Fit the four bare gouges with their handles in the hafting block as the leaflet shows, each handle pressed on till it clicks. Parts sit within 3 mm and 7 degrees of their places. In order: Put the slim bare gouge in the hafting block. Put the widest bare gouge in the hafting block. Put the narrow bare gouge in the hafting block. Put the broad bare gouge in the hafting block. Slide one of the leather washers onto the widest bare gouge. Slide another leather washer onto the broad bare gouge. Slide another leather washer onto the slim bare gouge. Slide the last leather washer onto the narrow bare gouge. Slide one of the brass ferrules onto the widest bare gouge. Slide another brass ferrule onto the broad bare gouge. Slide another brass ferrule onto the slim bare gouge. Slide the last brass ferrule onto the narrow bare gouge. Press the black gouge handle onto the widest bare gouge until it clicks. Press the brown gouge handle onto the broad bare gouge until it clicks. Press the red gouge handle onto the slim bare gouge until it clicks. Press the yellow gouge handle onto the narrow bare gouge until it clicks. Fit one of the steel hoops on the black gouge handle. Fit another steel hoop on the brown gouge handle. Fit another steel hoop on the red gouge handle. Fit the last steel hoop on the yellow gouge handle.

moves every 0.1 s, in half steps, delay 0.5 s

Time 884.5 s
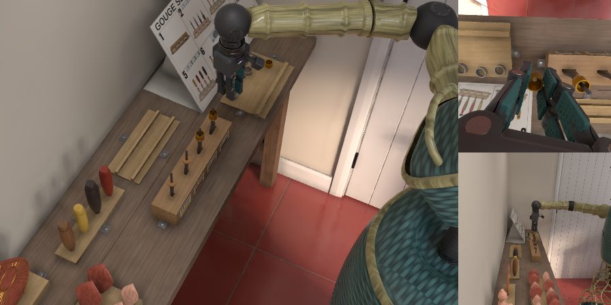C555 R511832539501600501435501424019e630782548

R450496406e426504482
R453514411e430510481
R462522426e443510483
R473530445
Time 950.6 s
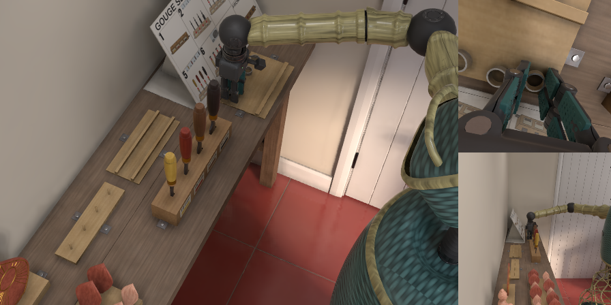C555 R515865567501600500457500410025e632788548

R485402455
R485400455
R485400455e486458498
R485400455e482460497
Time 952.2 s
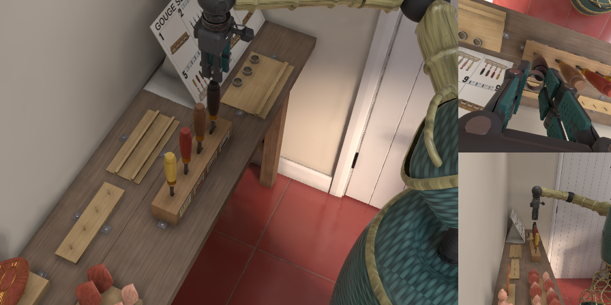C555 R502801527501600500457501410025e620759546

hold
R498502499
R499506498
R499508498
R501508498
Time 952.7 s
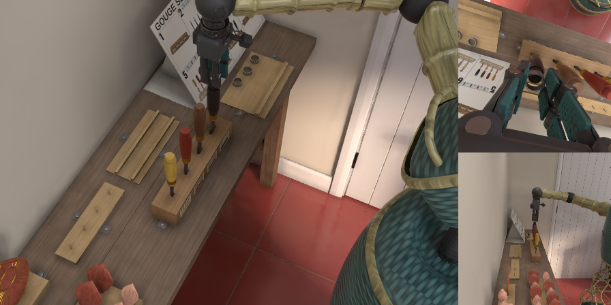C555 R502803526501600500456500410025e619760546

R500510500
R500510500e498514501
R501510498e498514501
R501510498e502506501
R500510500
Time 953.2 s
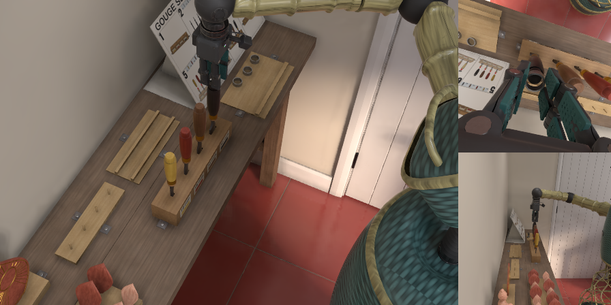C555 R501805525501600500457500410025e619760546

R500508500
R498508499
R499510498
R501510498
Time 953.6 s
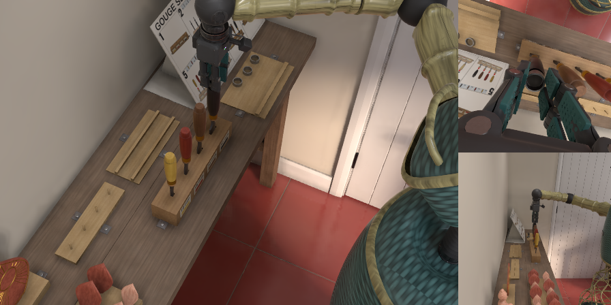C555 R501807525501600500457500410025e619762547

R500500500
hold
hold
hold
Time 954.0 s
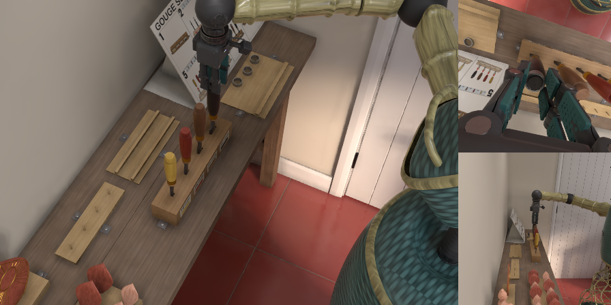C555 R501809526501600500456500410025e619763547

hold
hold
R501500498500500500510
R501500498500500500509
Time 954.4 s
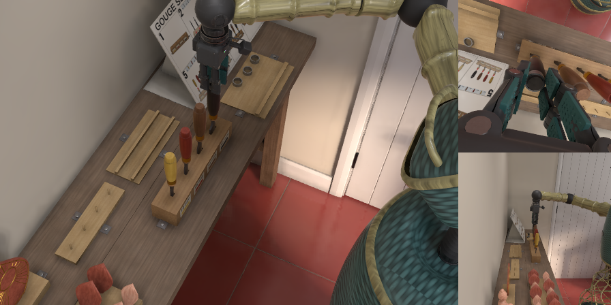C555 R501809526500600500456500410025e619763547

hold
hold
R500490500
R501470502
R505458520
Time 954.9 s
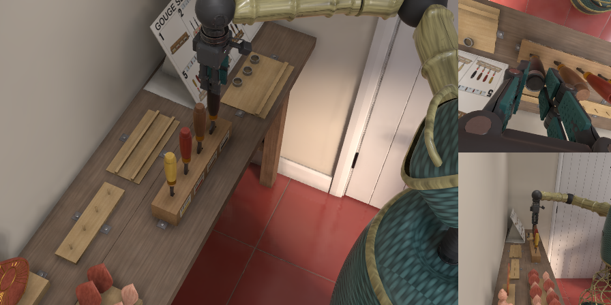C555 R502809526500600500456500410025e619763547

R514460547
R521484568
R525526577
R524560575e533536507
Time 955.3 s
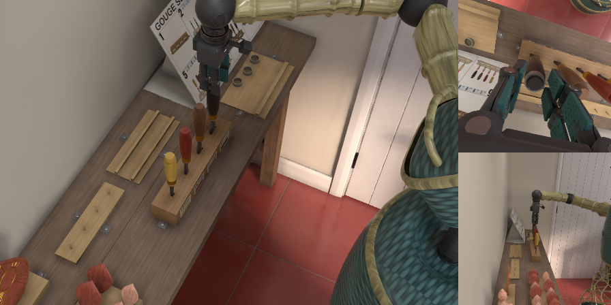C555 R502808526501600500456500410034e619763547

R519576567e530540506
R518582563e526542505
R519582559
R519582559
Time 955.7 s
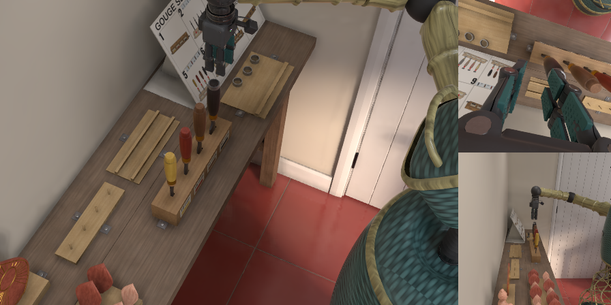C555 R505802537500600500457500410034e623759547

R519582559
R519582559
R519582559
R519580559e508538500
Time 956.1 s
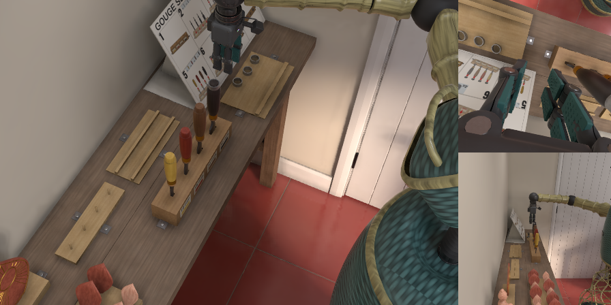C555 R510819552501600499457500410034e629768548

R519580559e511540499
R515572552
R512556540
R508538525
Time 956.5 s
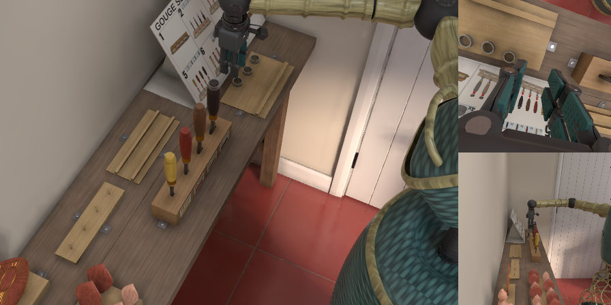C555 R515837565501600499457500410034e633775548

hold
R500502500
hold
hold
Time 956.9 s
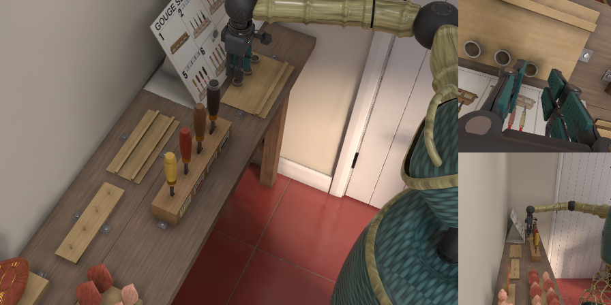C555 R519854578501600499457500410034e634782548

hold
R497512495
R496524493
R496530493
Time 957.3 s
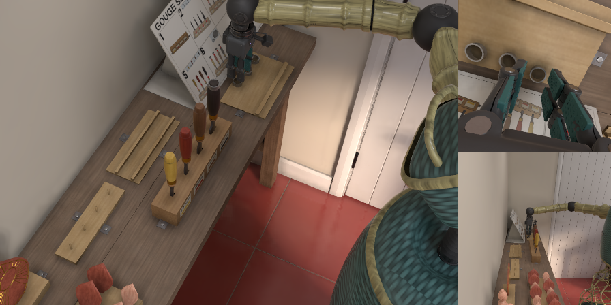C555 R520858580501600500457500410034e634784548

R497528497502498501500
R499524498
R499518498500500500500
R499510498
hold
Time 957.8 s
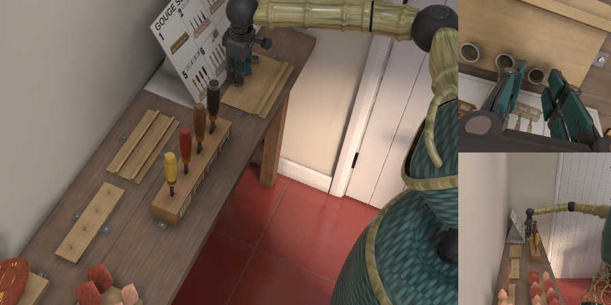C555 R519860579501600500457500410034e634785548

R501500498500500500466
hold
hold
R498498499
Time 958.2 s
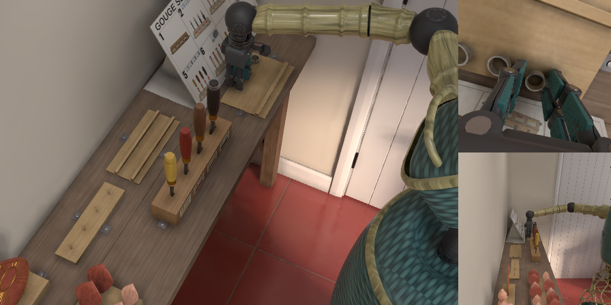C555 R519866579501600501457501410034e633787548

R498496499
R499478498
R498454493e504490501
R494428478
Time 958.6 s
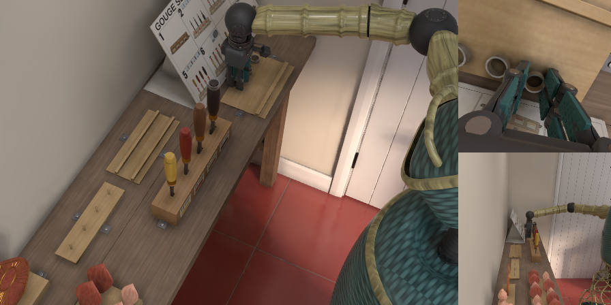C555 R519867579501600500457501410025e633787548

R487414461
R482408452
R479408445
R480408443e487464501
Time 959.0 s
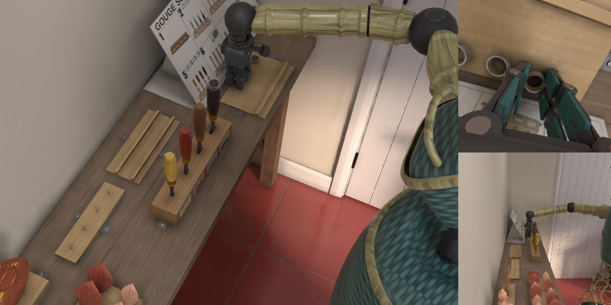C555 R519865579501600500457501410025e633787548

R480408443e490470499
R480408443
R479408440
R479408440
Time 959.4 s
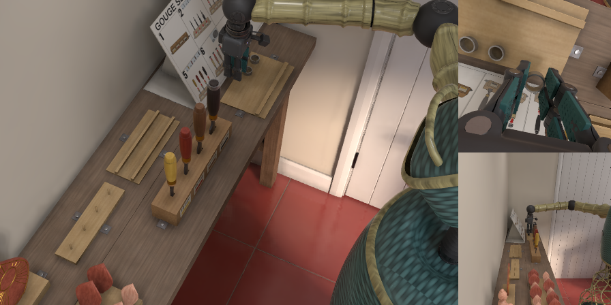C555 R516847572500600501457501410025e634780548

R478412436
R475424429e468470496
R470436418
R466458408
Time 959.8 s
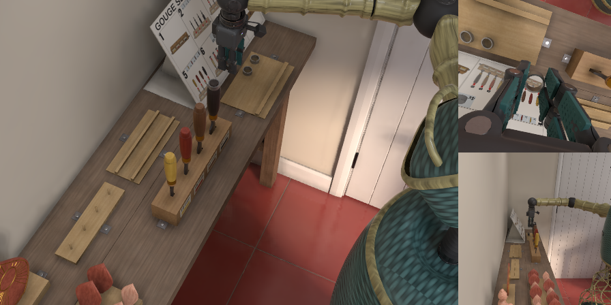C555 R512827559500600501457501410025e631772548

R465474400
R465488398e453490492
R465496400e449496490
R471502416e453502492
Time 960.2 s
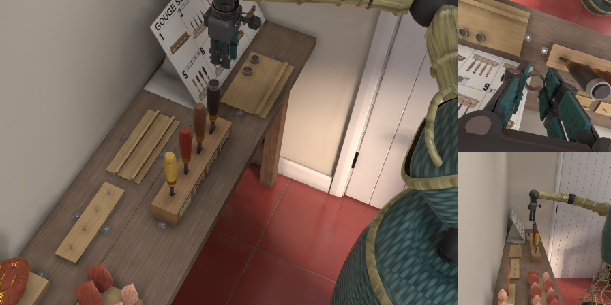C555 R507808545500600501457501410025e626763547

R478508436
R486518459
R493524480
R498516493
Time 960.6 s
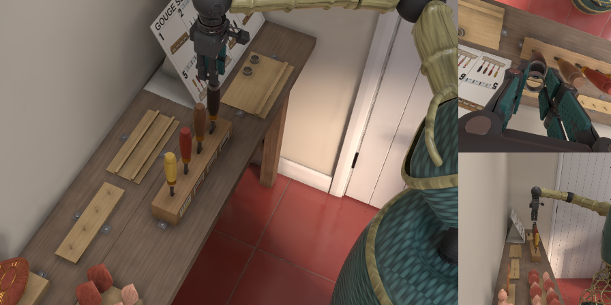C555 R499802524501600501457501410025e616759546

hold
hold
hold
hold
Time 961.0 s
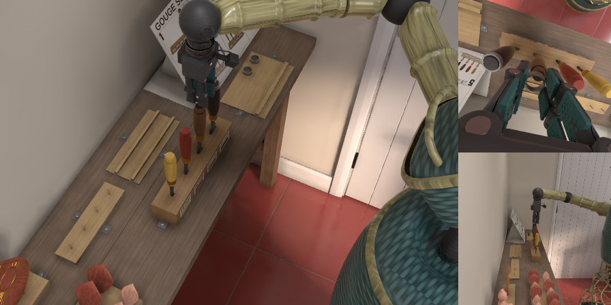C555 R494804509501600501457501410025e608759544

R498502499
R499504498
R501506498
R500508500
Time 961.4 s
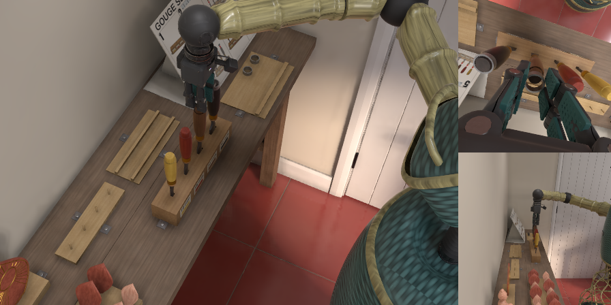C555 R493806509500600500457500410025e607760544

R500508500
R501508498
R501510498
R500510500
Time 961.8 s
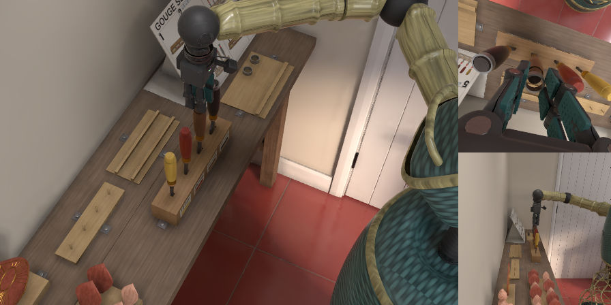C555 R493806508501600500457501410025e607760544

R498508499
R498508499
R501510498
R501510498
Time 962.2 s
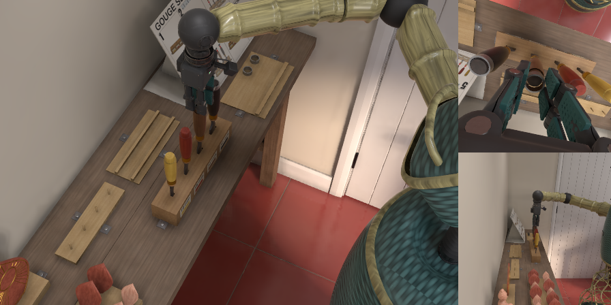C555 R493808509501600500457501410025e607761544

R500510500
R500510500
R500500500
hold
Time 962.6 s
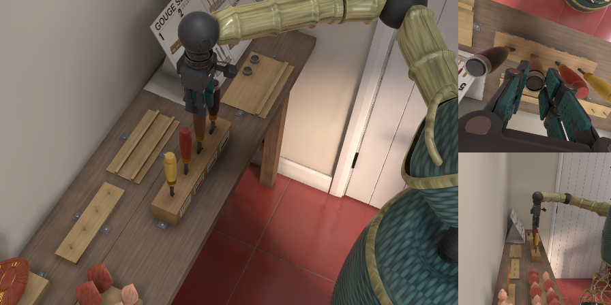C555 R493811509501600500457501410025e607762544

hold
hold
hold
hold
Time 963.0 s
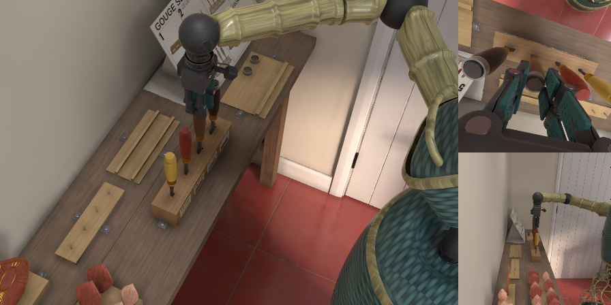C555 R493811508500600500457501410025e607763545

R498500499500500500510
R500500500500500500509
R501500498
hold
R500488500
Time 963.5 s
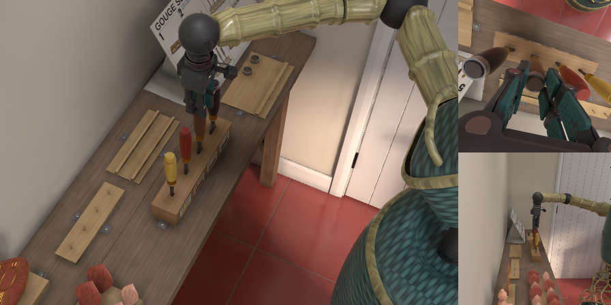C555 R493811509500600500457501410025e607762545

R501470504
R510458525500502500500
R522460556500504500500
R532470581500506500500
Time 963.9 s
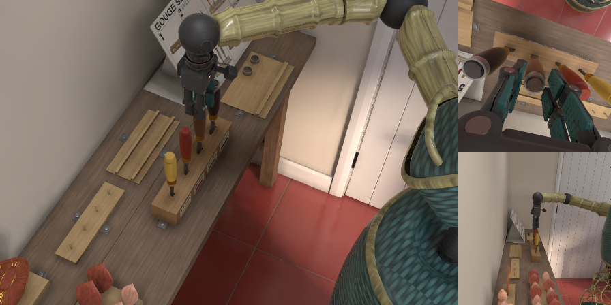C555 R493811509500600500457500410034e607762545

R537484595500508500500e553504510
R536500597500508500500e551514510
R537518595500508500500
R537534588502508501500
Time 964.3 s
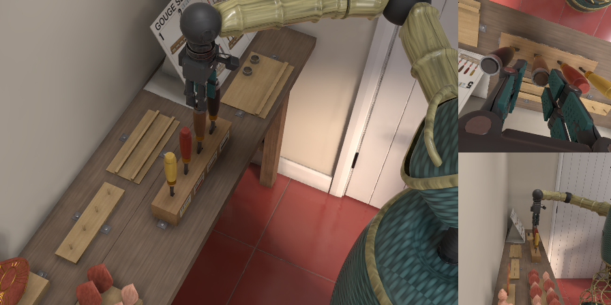C555 R495805513500600500456501410034e609760545

R534550583502508501500
R529564576501508498500
R527570571501508498500
R525572569502506501500e528536503
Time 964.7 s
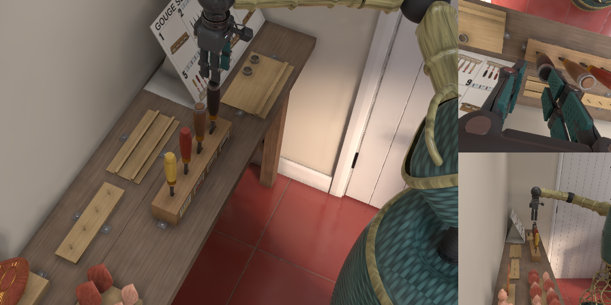C555 R503803533500600500451500413034e620760546

R530574568502506501500e526538503
R528574567502508501500
R527572569502508501500
R527574569502508501500
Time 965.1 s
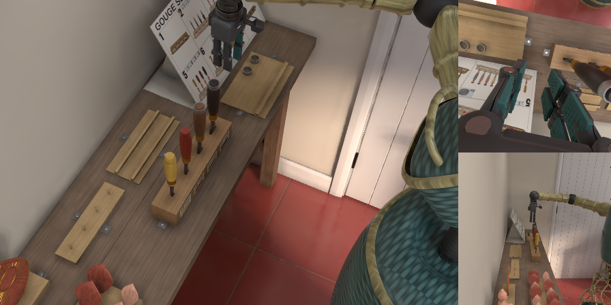C555 R511815551501600499446500416034e629764548

R528574567502506501500
R526572567502506501500e511538499
R526572567502508501500e509540498
R524566558502506501500e504526499
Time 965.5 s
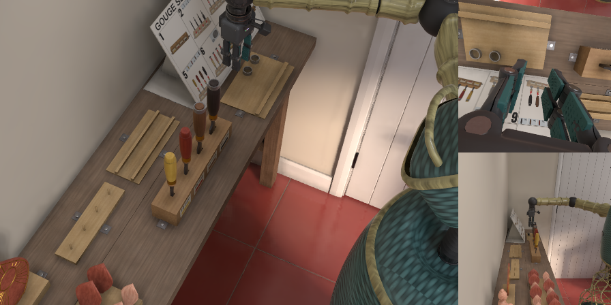C555 R516829565501600500442500418034e635772548

R519552544500504500500
R511528530
R503510511502502501500
hold
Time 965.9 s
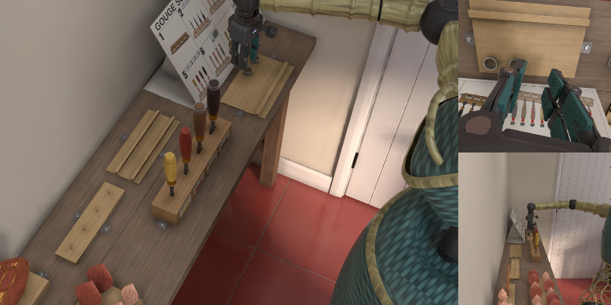C555 R523848582501600500437501422034e638779548

hold
R501500498
hold
R499502498
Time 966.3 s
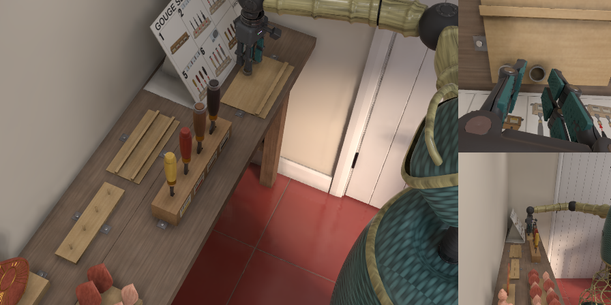C555 R527858591501600500435500424034e638783548

R497512495
R496524493
R495530495499500502500
R497528497
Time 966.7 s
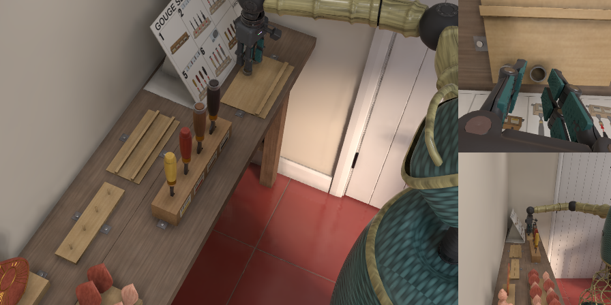C555 R527858591501600500435501424034e638783548

R499524498
R499518498
R499510498
hold
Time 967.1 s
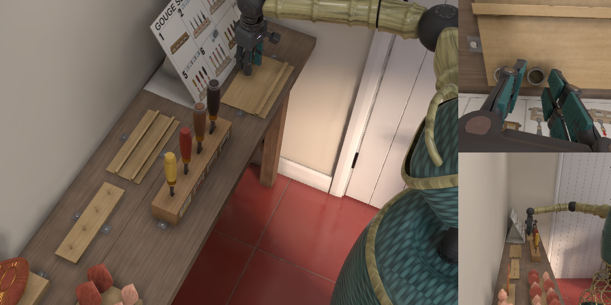C555 R527861590501600500435501424034e638784548

hold
R500498500500500500466
hold
hold
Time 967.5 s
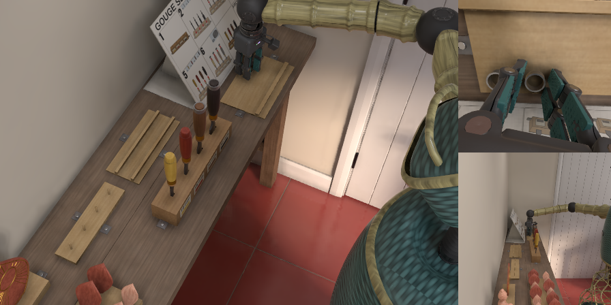C555 R526866590500600500435500424034e637787548

hold
R499490498
R497470495
R490450483
R480434466e498480501
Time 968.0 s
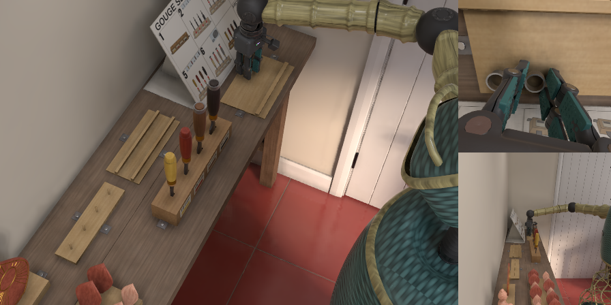C555 R527867590500600500435500424025e637787548

R470428449e489480501
R463430438
R459432435
R460434433
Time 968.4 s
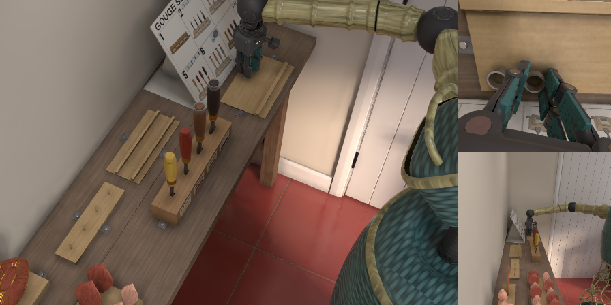C555 R526864590500600500435500424024e637786548

R458434431
R460434433
R458434433e463478498
R460432433e464478497
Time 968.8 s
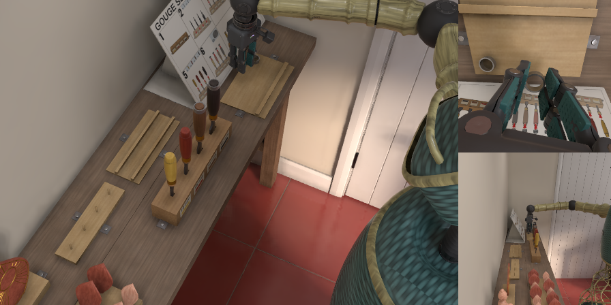C555 R520849580500600501435500424024e636780548

R460434433e462474496
R460434431e456470494
R458430433e458464493
R458434431e455474492
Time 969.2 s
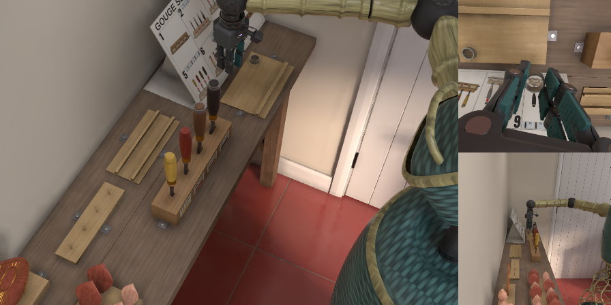C555 R511834565500600501435500424024e630774548

R461438430
R464446424
R469456415
R473466408
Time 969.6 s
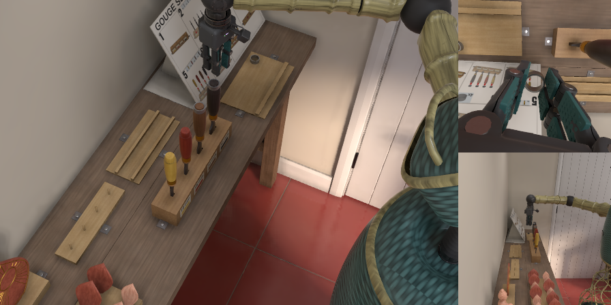C555 R502820551500600500435500424024e622768547

R478482403
R483496400e461498490
R487504399e461504490
R489508400e463502490
